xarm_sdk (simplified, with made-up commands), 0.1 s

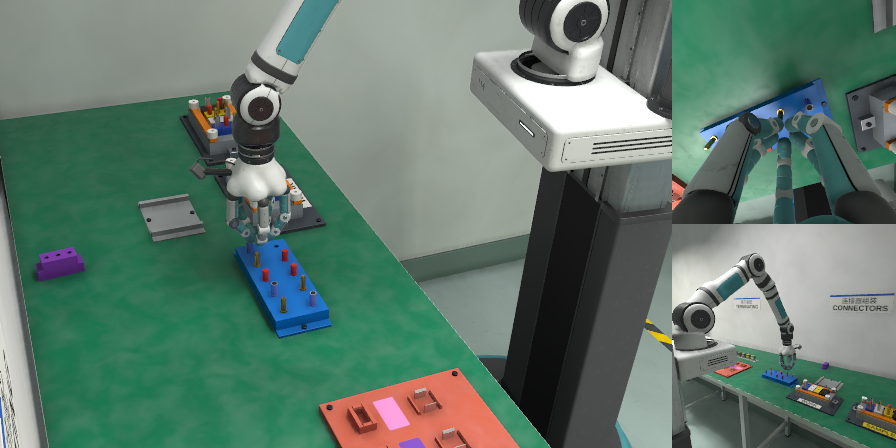R 587 20 89, 0 0 -100, -94 -34 0, 14, tips 0 -15 146, 15 -5 146, 9 12 146, -8 12 146, -15 -5 146. Base. Camera 797 1234 884, -23 -81 -53, -97 26 3
arm.set_servo_cartesian([586.6, 20.1, 89.0, 179.9, -0.1, -70.3])
arm.set_gripper_position(73)
arm.move_thumb(0.0, -14.5, 146.2)
arm.move_index(14.7, -4.7, 146.3)
arm.move_middle(8.8, 12.0, 146.3)
arm.move_ring(-8.4, 12.5, 146.4)
arm.move_little(-14.6, -4.6, 146.4)
base.move(0.0, 0.0, 0.0)

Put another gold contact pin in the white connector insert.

arm.set_servo_cartesian([588.8, 24.5, 74.9, 180.2, 0.0, -70.2])
arm.move_thumb(0.0, -14.7, 146.3)
arm.move_index(14.8, -4.8, 146.3)
arm.move_middle(8.0, 12.4, 145.6)
arm.move_ring(-8.6, 12.7, 145.9)
arm.move_little(-14.9, -4.2, 146.3)
